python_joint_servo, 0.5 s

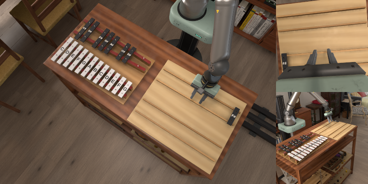R joints -37 27 1 109 -24 30 55, 501 297 954, 34 1 -94, 3 -100 0, 35. Torso joints 522. Base. Camera 904 278 1942, -26 -21 -94, -59 81 -2
arm.servo_j([-0.639, 0.469, 0.017, 1.897, -0.422, 0.525, 0.960])
arm.gripper.move(0.035)
torso.move(0.522)
base.move(0.000, 0.000, 0.000)

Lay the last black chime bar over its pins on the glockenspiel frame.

arm.servo_j([-0.874, 0.564, 0.007, 1.733, -0.438, 0.653, 1.167])
